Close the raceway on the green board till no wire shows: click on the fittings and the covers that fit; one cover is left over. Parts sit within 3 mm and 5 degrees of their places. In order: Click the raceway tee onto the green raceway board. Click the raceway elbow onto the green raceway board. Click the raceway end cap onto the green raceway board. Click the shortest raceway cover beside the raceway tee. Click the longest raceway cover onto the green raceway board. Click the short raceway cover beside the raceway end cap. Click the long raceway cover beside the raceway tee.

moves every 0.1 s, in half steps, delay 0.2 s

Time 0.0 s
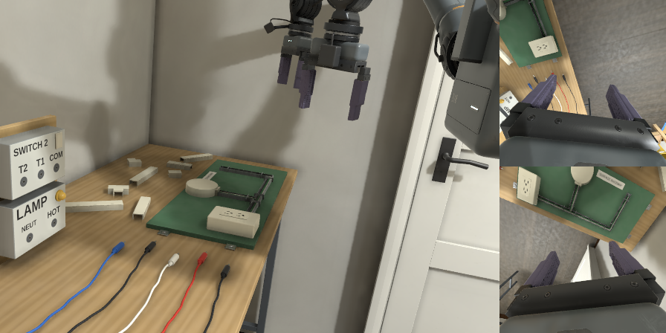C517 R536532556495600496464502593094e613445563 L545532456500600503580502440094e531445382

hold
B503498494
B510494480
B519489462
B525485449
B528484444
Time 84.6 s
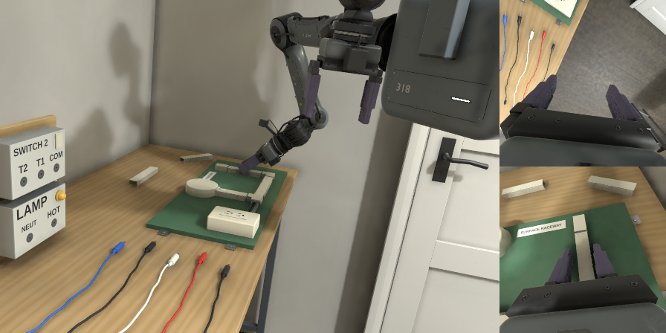C517 R510606595427567516521500598040e533495600 L546532442498600502599502512094e587445379

R499438503
R499458498
R499480498
hold
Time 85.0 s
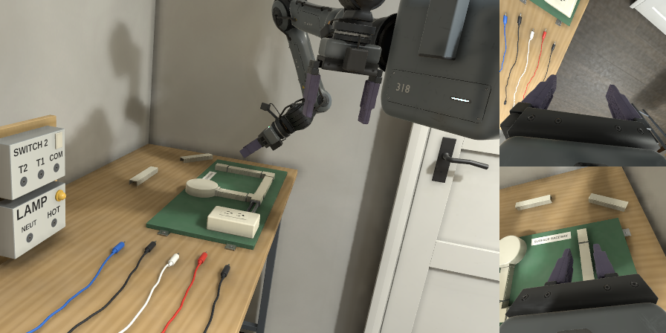C517 R510593596427567516521500598040e533481598 L546532442498600502599502512094e587445379

hold
B501500501
B510499511
R500500500 B524498526
B534498538
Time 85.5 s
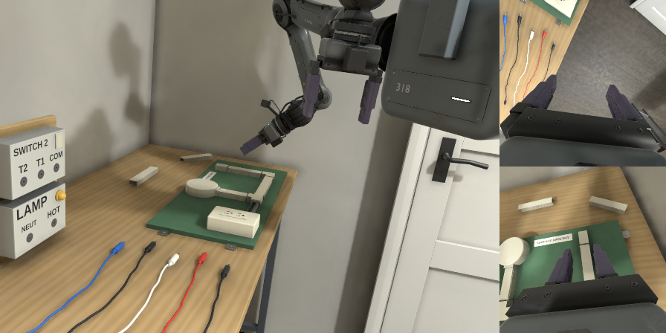C517 R510592595427567515521500598040e533479598 L546532442498600502599502512094e587445379

B534498538
B523499525
B511499513
B514497516
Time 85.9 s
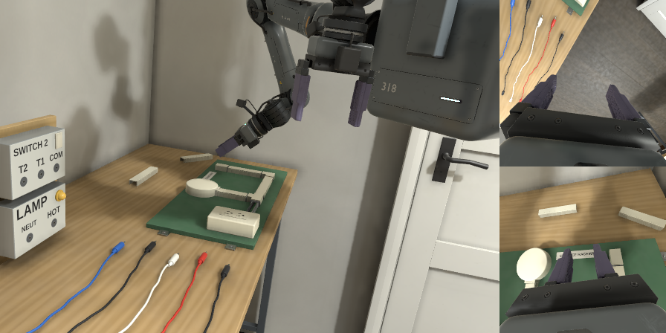C517 R487591578426566508511501599040e511479583 L538532429497600502598502522094e586445371

B526495530
B534494538
B531494535
B518496520
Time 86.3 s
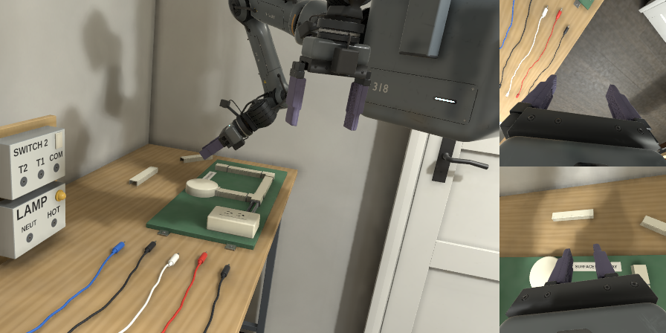C517 R475592567426567504505500600040e497479573 L535532421497600502596502528094e585445366

hold
hold
hold
hold
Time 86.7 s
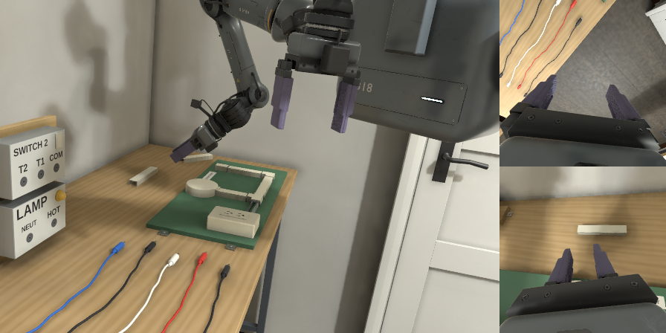C517 R459592553425567498498500600040e482479561 L530532412497600501594502534094e584445360

hold
hold
R500494507500506500516
R500488514500514500500
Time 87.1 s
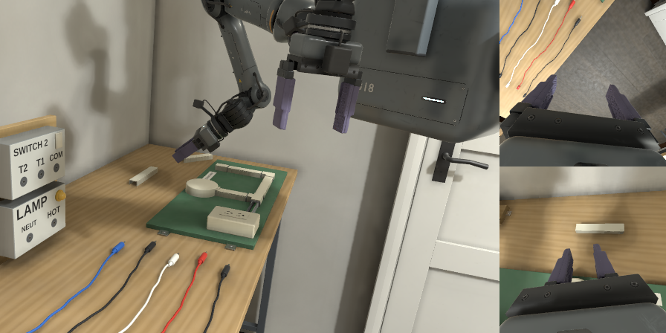C517 R461592554425567499499500600040e483479561 L530532413497600501594502534094e585445361

R499490529500522500500
R498494539499532498500
R500496545501536497500
R500496545501538497500
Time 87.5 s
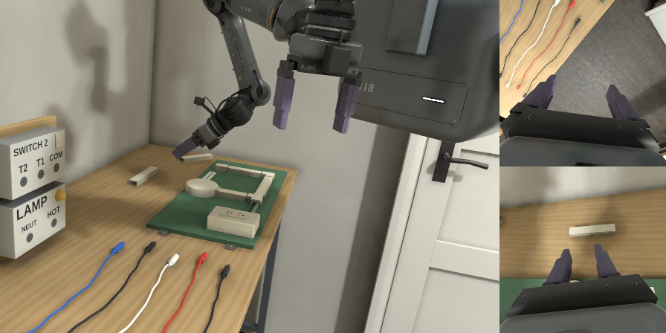C517 R461590559426567508511501599051e483477561 L530532412497600501594502534094e585445361

R502500544499538498500
R502500544499538498500
R502500544501538497500
R503500546501538497500
